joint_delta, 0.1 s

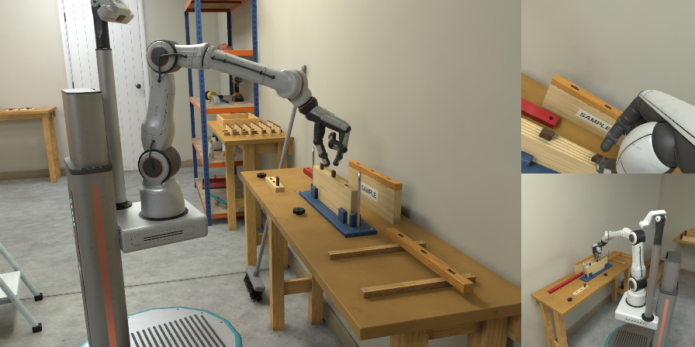R joints 39 2 106 7 42 -38, 548 -315 177, 2 0 -100, 92 -38 2, 1, tips 18 51 176, 23 82 178, 9 64 90, -15 60 80, -31 59 73. Torso joints 383. Base. Camera -338 -1493 511, 45 86 -25, 88 -47 -2

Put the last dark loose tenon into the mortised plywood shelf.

R483454518471528523516t502488500i498512500m500498509r500498506l500498505 B500500500
